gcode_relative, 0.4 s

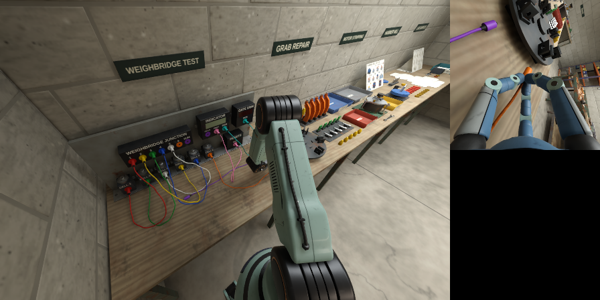R 382 -436 914, 4 -90 -44, -86 -25 44, 3, tips 0 -9 146, 7 4 145, -9 8 147. Base. Camera 40 166 1567, 62 -38 -69, -52 -85 0

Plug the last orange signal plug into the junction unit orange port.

G91 G1 X15.6 Y60.6 Z39.0 A4.9 B0.5 C11.2 S0.0
